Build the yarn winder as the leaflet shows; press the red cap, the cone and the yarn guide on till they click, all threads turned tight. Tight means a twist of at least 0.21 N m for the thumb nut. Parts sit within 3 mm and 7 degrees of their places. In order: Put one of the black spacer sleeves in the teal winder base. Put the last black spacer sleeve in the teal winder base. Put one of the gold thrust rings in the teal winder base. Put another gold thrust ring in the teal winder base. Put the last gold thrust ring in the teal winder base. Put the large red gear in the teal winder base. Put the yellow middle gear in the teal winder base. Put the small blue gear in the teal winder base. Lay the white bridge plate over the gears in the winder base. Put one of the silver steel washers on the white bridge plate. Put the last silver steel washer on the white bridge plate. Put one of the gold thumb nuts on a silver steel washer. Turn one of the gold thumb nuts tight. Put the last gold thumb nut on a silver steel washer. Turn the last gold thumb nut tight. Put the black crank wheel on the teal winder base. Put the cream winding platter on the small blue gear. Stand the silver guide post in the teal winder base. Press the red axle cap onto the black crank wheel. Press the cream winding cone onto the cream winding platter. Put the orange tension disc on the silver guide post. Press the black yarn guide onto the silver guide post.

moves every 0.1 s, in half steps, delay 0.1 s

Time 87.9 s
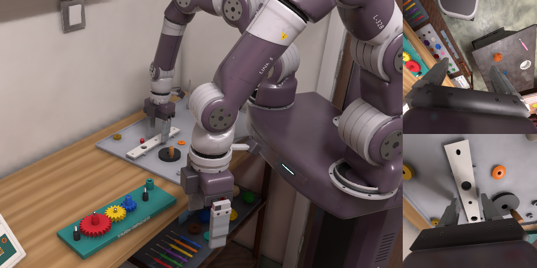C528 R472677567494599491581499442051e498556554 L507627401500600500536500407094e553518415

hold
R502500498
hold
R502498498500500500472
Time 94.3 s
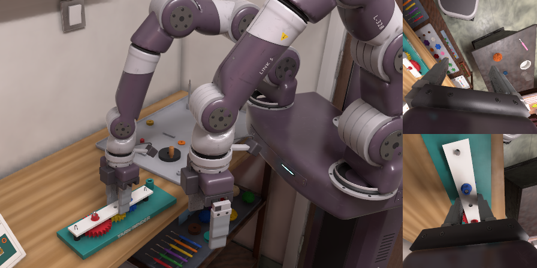C528 R455671468493600493573500432036e489552485 L507627401500600500536500407094e553518415

R500506500
hold
hold
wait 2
R504500503500500500510
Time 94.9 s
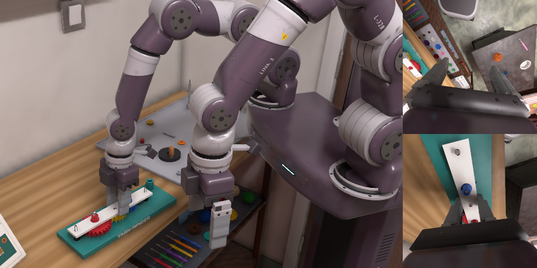C528 R455672468493599492573500432036e488553485 L508627401500600500536500407094e553518415

R504496503
R504480503
R507462507500502500500
R523446531502508498500
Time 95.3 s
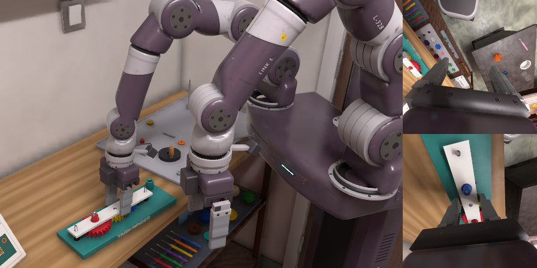C528 R455671468493599492573500432046e489552485 L507627401500600500536500407094e553518415

R540438557505514497500
R556448578507522493500
R566464592508530489500e518450544 Le498502500
R568478599508534489500
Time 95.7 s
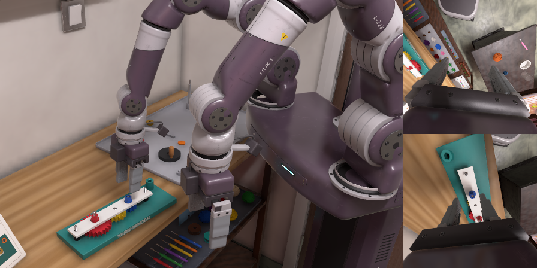C528 R463659479494600496566500425046e495540492 L508627401500600500536500407094e553518415

R570488599506534491487
R570492599503534494500
R572494600502534498500
R572496600502534498500
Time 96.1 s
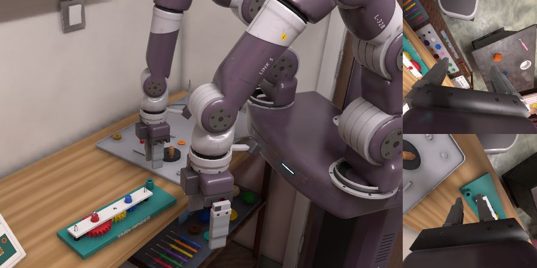C528 R477656500499600499545500411033e498532504 L507627401500600500536500407094e553518415

R570496599500534498500
R570494599500534498500e534492578
R570494599500534498500e559496577 Le498498500
R573496598500534500500e572500571 Le496494499
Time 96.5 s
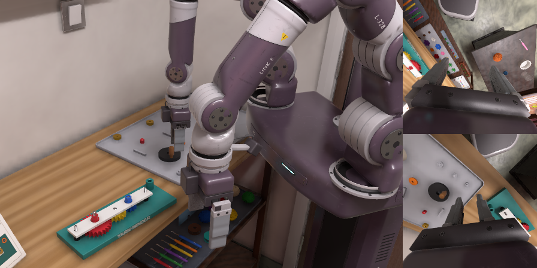C528 R492655522500600500521500402033e504529520 L507627401500600500536500407094e553518415

R571496597502534500500e568500568 Le496494499
R570496599502534498500e565500564 Le498498500
R572496600500534498500e561502565
R570494599500532498500e562502559
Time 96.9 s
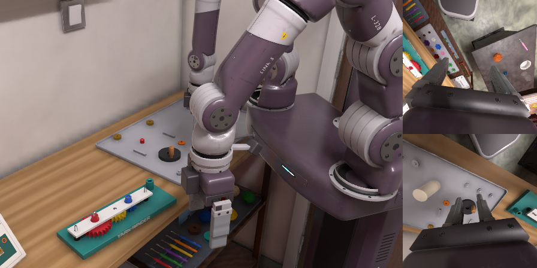C528 R505655540499600500499500400033e518529535 L508627401500600500536500407094e552517415

R572496600502532498500e558504556
R572502600502534498500
R572510600502534498500
R571524597503534496500
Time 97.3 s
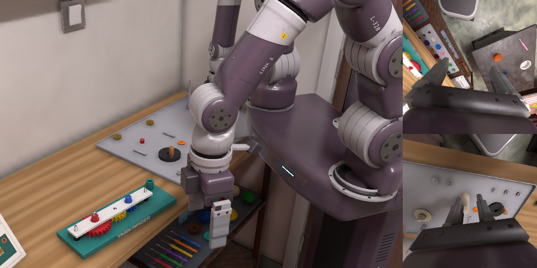C528 R521655564499600499472498404033e531530548 L508627401500600500536500407094e552518415

R566540590503530496500
R550558569503520496500
R534572545502510498500
R520562522502506498500
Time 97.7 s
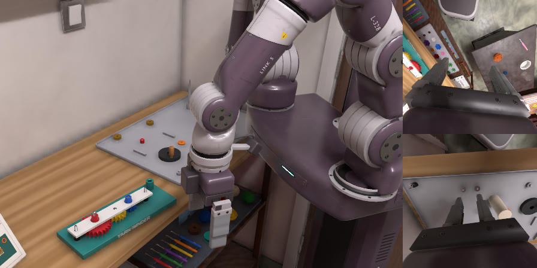C528 R533661581499600499453499412033e539539563 L508627401500600500536500407094e552518415

R509542508
R502522500
hold
hold
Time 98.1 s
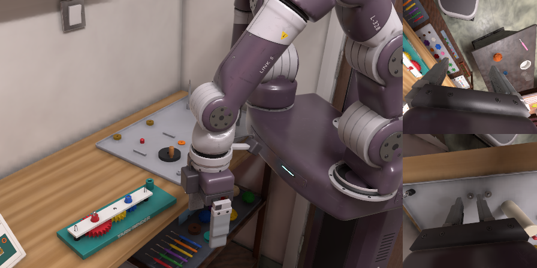C528 R537673586500600499450499413033e540548570 L508627401500600500536500407094e552518415

hold
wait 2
R500498498
hold
hold
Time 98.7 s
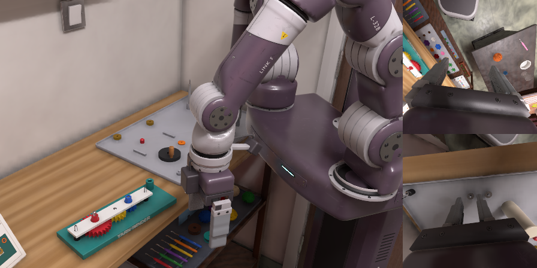C528 R537673585500600500450500413033e539548570 L508627401500600500536500407094e552518415

R503514496
R503528494
R501526496
R500516498
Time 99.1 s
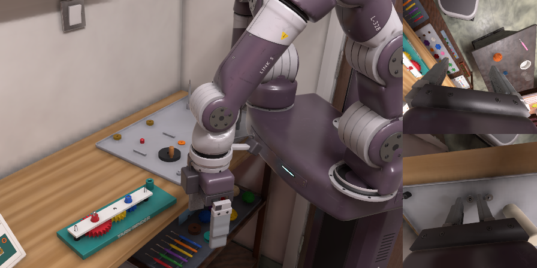C528 R537677585500600500450500413033e539551572 L508627401500600500536500407094e552518415

hold
hold
R501498496500500500467
hold
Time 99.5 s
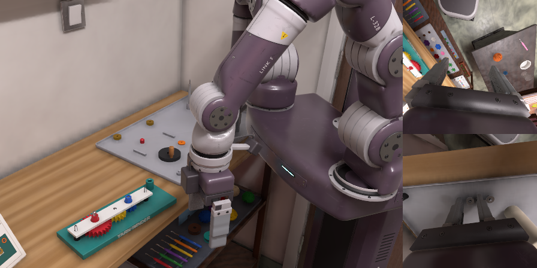C528 R537679585500600500450500413033e539553572 L508627401500600500536500407094e552518415

hold
hold
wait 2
R502480498
R500456498
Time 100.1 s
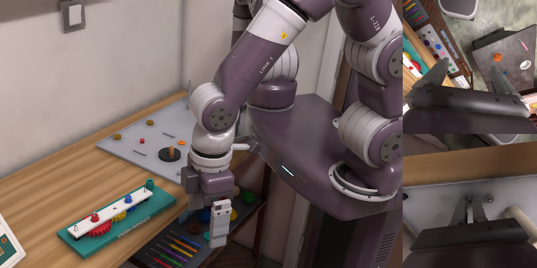C528 R537679585500600500450500413017e539553573 L508627401500600500536500407094e552518415

R494428491
R484410477
R465416450
R447436425
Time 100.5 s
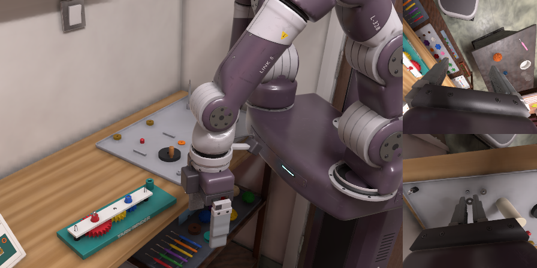C528 R535665583500600501450501413017e539540564 L508627401500600500536500407094e552518415

R436458410
R429476403
R428488400
R428496400
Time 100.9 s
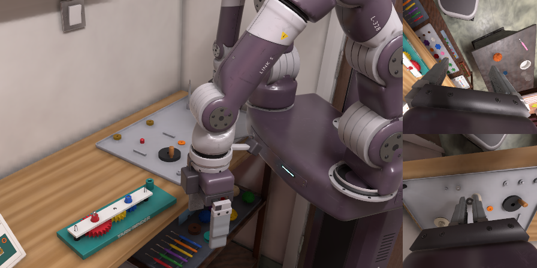C528 R522655565501600501450501413017e530530549 L508627401500600500536500407094e552518415

R428498398
R428500398
R428500398498502502500
R428500400e462506425 Le500498500
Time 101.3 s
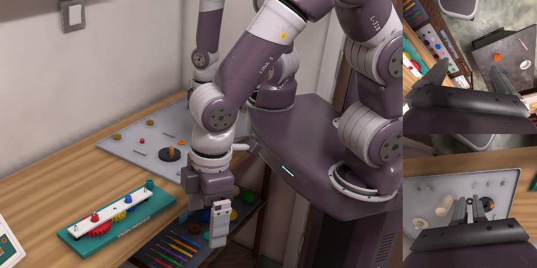C528 R506655543501600501451501413017e518529535 L507627401500600500536500407094e552518415

R428500398
R428500396
R428500398
R428500398
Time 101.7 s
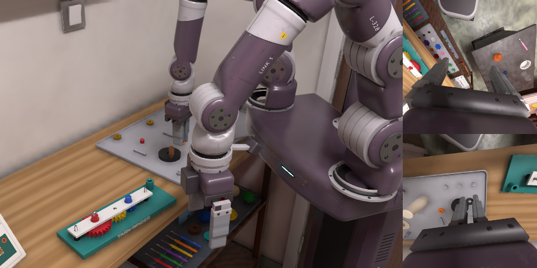C528 R491655522501600501450502413017e509531519 L507627401500600500536500407094e552518415

R428500398
R428500398
R428500398
R430502399498500502500
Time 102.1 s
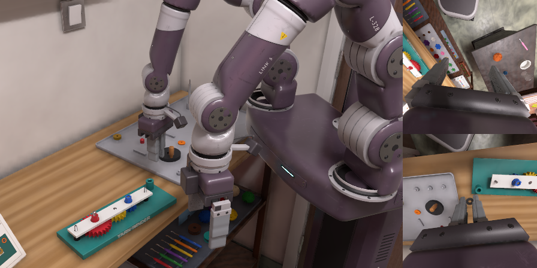C528 R477655503501600501450501413017e503535505 L507627401500600500536500407094e552518415

R430502401
R428500400
R428502400
R428504400
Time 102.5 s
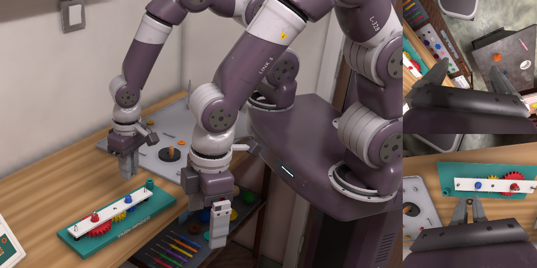C528 R459656479501600501450501413017e496542492 L507627401500600500536500407094e552517415

R428506400
R430512401
R434522408
R442532420
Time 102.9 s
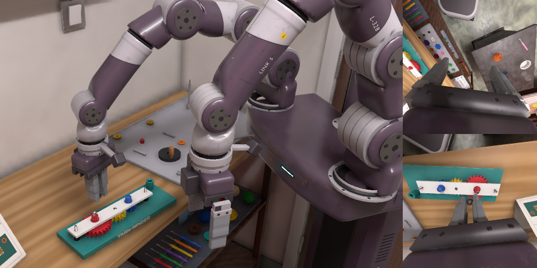C528 R444657458501600501450501413017e490555481 L507627401500600500536500407094e552517415

R463534448
R483532474
R494518491
hold
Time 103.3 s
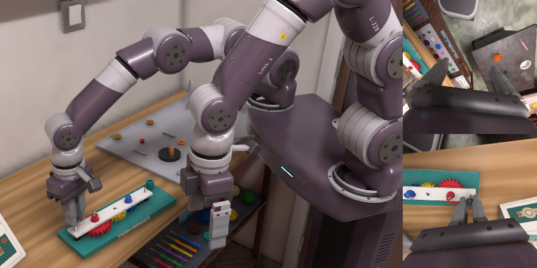C528 R435664446501600500450501413017e485570475 L507627401500600500536500407094e552517415

hold
hold
hold
hold
R502498502
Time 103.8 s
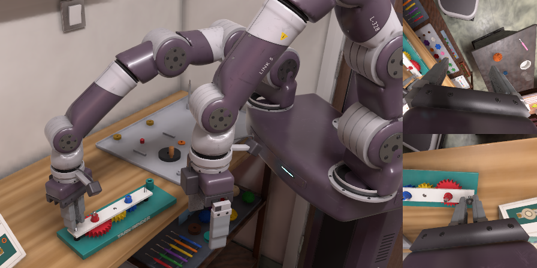C528 R435665445500600500450500413017e485571475 L507627401500600500536500407094e552517415

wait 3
R502500502
R504502503
R504504501
R502506500
R502506500
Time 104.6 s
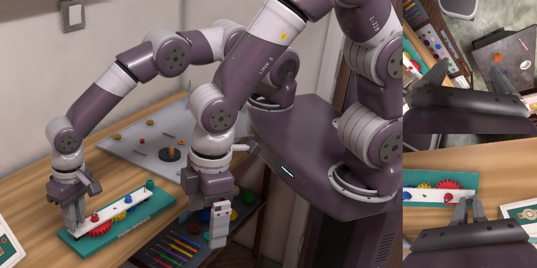C528 R435666446500600500450500413017e485571475 L507627401500600500536500407094e552517415

R502508502
R502508502
R502508500
R502506500
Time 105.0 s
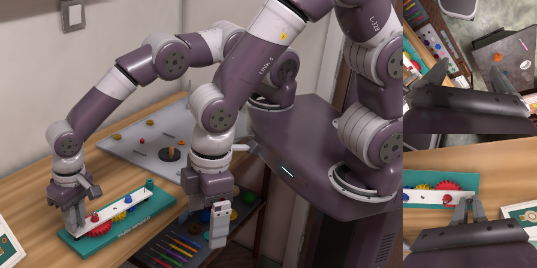C528 R435668446500600500450500413017e485573474 L507627401500600500536500407094e552517415

R502508500
R502508502
R502508502
R502504500
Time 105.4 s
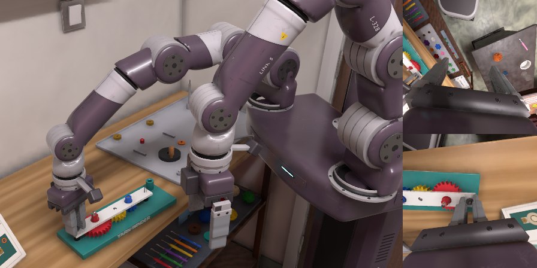C528 R435670446500600500450500413017e485574474 L507627401500600500536500407094e552517415

R502504500
hold
hold
R502502500500500500510
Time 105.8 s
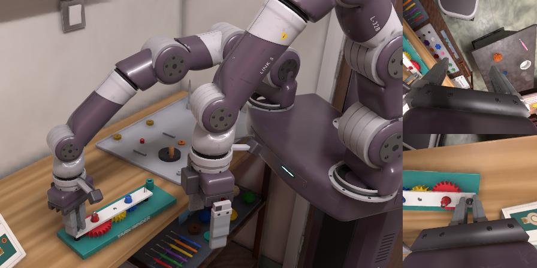C528 R435670446500600500450500413017e484575474 L508627401500600500536500407094e552517415

R502496500
R502482500
R505464505
R521444527
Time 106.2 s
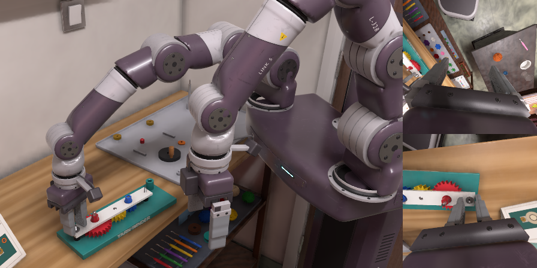C528 R435669446500600500450500413027e485573474 L507627401500600500536500407094e552518415

R537432550
R555440574
R568460591
R574476600
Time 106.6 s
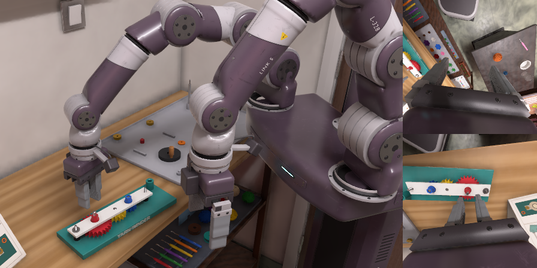C528 R442657455499600499450499413027e490556480 L508627401500600500536500407094e552517415

R576486600502500498506
R576494600
R576496602
R576498602
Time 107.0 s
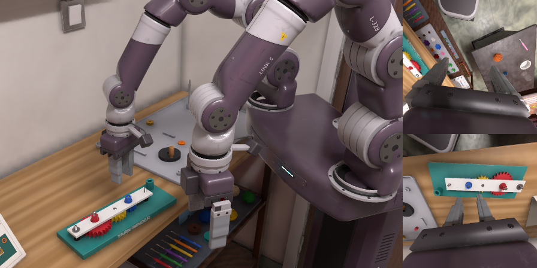C528 R460654479499600500450499413033e497541492 L507627401500600500536500407094e552518415

R578498603
R578498603
R576498602
R576498600
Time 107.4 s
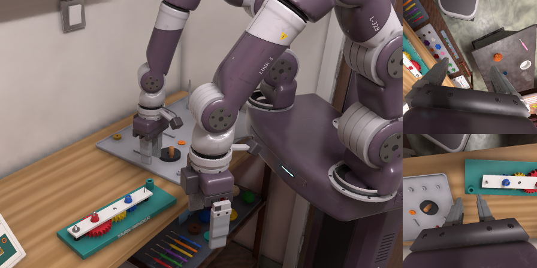C528 R474654499499600499450499413033e504534504 L507627401500600500536500407094e552518415

R576498600
R578498603
R578498603
R576498600
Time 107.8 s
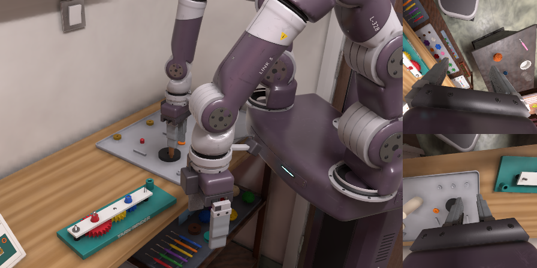C528 R492654523499600499450499413033e511530518 L507627401500600500536500407094e552518415

R576498600
R578498603
R576498602500500498500e552500569
R576502602e555506566
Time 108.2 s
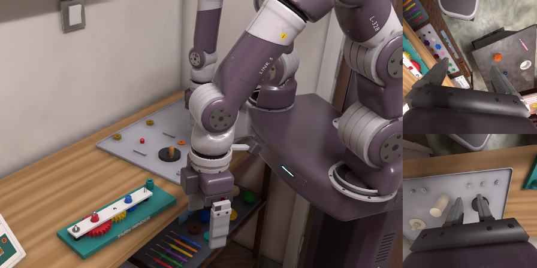C528 R508654545499600499449499414033e519528534 L507627401500600500536500407094e552518415

R578508603e550512567
R579522599e545524572 Le500498500
R572538593
R557560574
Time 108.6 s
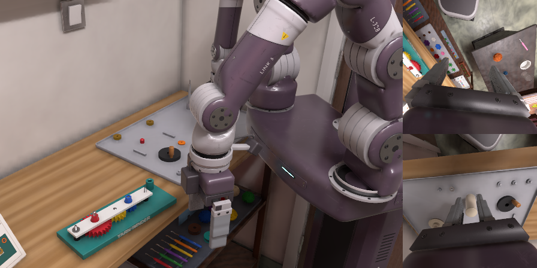C528 R523657566499600498451498413033e530531549 L508627401500600500536500407094e552518415

R543576553
R525566527
R511546508e501544518 Le500498500
R504524501e500522502
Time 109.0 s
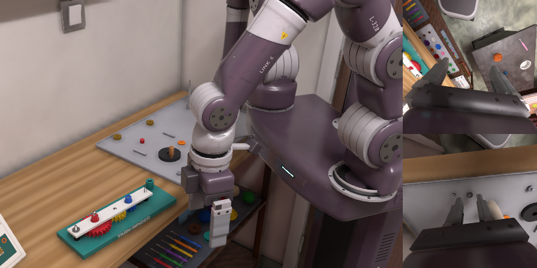C528 R530671576500600499450499413033e534544564 L508627402500600500536500407094e552518415

Re500506500
hold
hold
hold
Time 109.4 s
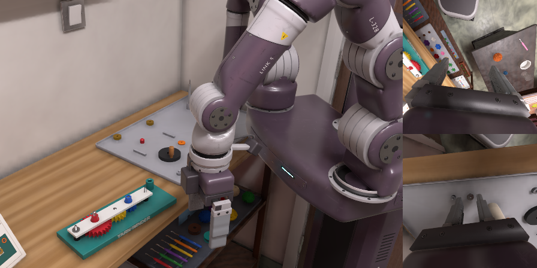C528 R531673576500600500451500413033e534547564 L508627401500600500536500407094e552518415

hold
R500498498
R501498496
hold
hold
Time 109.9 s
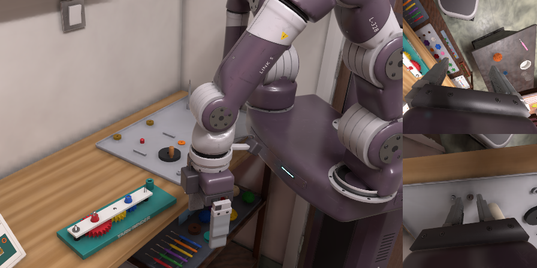C528 R531673576500600500451500413033e534547564 L508627401500600500536500407094e552518415

hold
R500514500e500516500 Le500498500
R500528500e498530500 Le500496500
R500526500e498526500 Le498496500
R500514498e500514500
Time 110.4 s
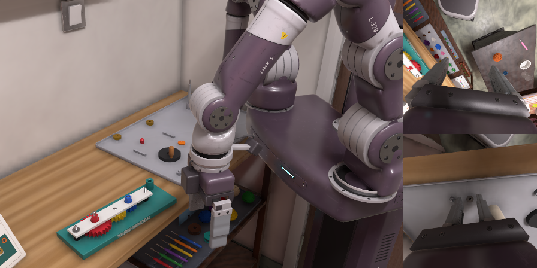C528 R531676576500600500451500413033e534551564 L508627401500600500536500407094e552518415

R500506498e500508498 Le500500500
hold
hold
hold
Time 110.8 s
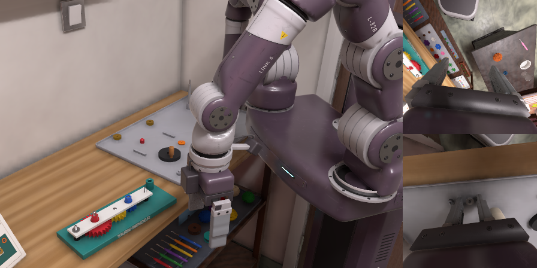C528 R530679576500600500451500413033e534553564 L508627401500600500536500407094e552517415

R500498500500500500467
hold
hold
hold
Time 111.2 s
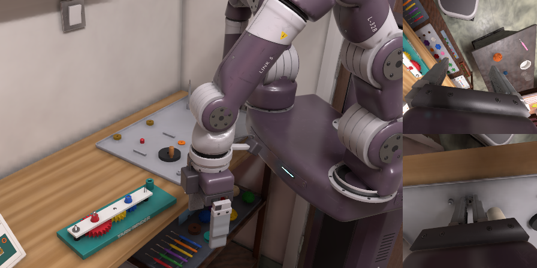C528 R530679576500600500451500413017e534553564 L508627401500600500536500407094e552517415

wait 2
R501480496
R496462489
R477454461
R456456430500500500500e469456441
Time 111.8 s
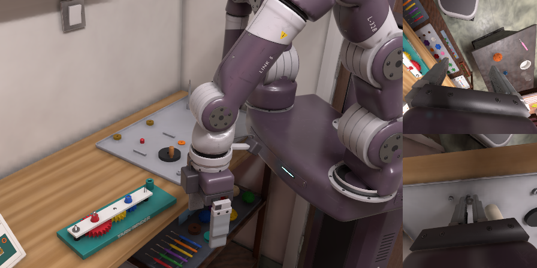C528 R529674574500600500450500413017e534549562 L508627401500600500536500407094e552517415

R442464409e463468419 Le500498500
R434474398e461478409
R433482393e456484414
R433486393e452488419
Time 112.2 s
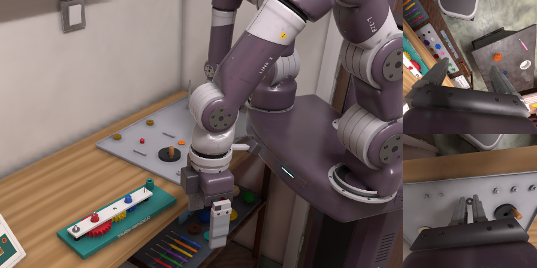C528 R516667554500600501451501413017e526542546 L507627401500600500536500407094e552517415

R431488393e455490418
R431488393e463494415
R431488393e470494415
R431488393
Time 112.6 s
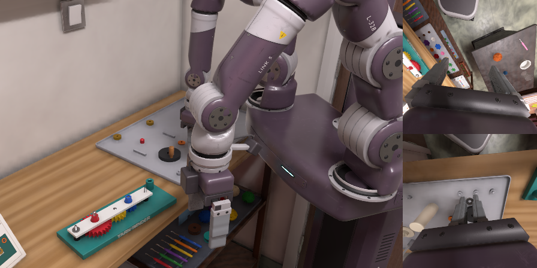C528 R501665532501600501452501413017e515539529 L507627401500600500536500407094e552517415

R432488391498504502500
R433488391
R432490391
R433494393
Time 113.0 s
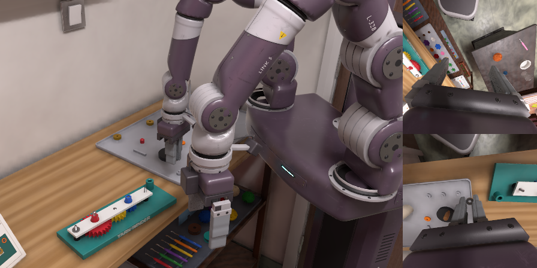C528 R486662509500600502450502413017e510539511 L507627401500600500536500407094e551517415

R436500398
R441504405
R458512431
R477516461
